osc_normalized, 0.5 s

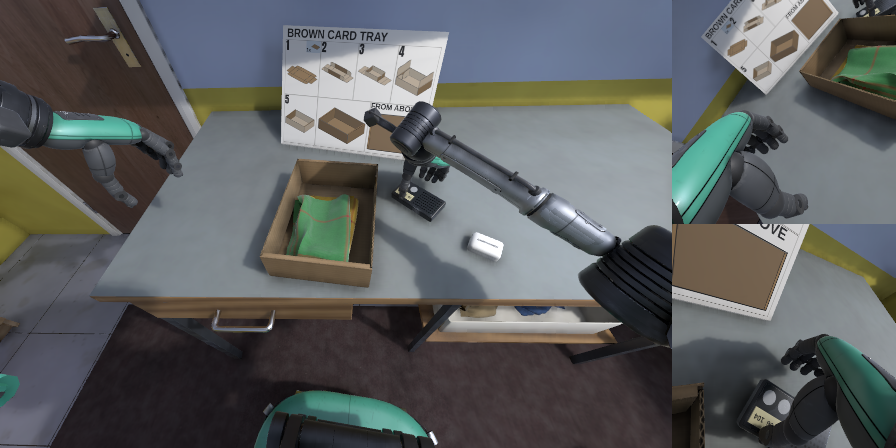R 635 -104 813, 1 3 -100, 79 -61 -1, 79, tips 13 -2 124, 21 92 126, 4 92 125, -13 93 121, -28 94 107. L 428 362 955, 0 0 -100, -93 38 0, 67, tips 15 -6 125, 21 -88 126, 4 -88 125, -13 -88 121, -27 -90 109. Base. Head 8 40. Camera 167 12 1224, 61 10 -78, 13 -99 -3

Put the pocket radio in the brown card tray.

[-0.001, 0.001, -0.021, -0.002, 0.004, -0.001, -0.26, 0.010, 0.022, 0.003, 0.000, 0.000, 0.000, 0.000, 0.000, 0.000, 0.000, 0.000, 0.000, 0.000, 0.000, 0.000, 0.000, 0.000, 0.000, 0.000, 0.000, 0.000, -0.40, 0.000, 0.000, 0.000, 0.000, 0.000, 0.000, 0.000, 0.000, 0.000, 0.000, 0.000, 0.000, 0.000, 0.000, 0.000, 0.000, 0.000, 0.000, 0.000, 0.000]
